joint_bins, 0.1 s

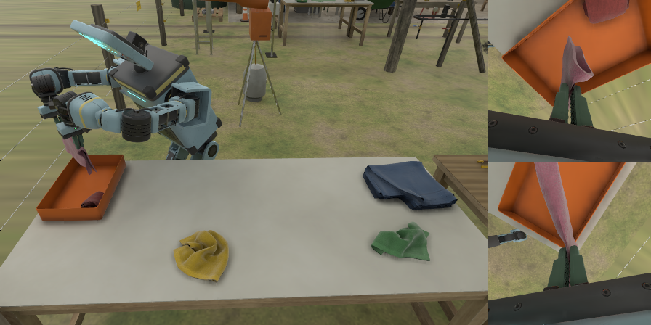R joints 117 37 -74 106 98 -96 -20, 477 -128 236, 1 18 -98, 100 0 1, 4. L joints 129 26 -90 100 104 -84 -15, 479 49 233, 1 -18 -98, 100 1 1, 6. Torso joints 412. Base. Camera 787 1284 931, -59 -56 -58, -69 72 1

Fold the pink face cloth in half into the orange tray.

128 128 128 128 128 128 128 0 128 128 128 128 128 128 128 8 128 128 128 128
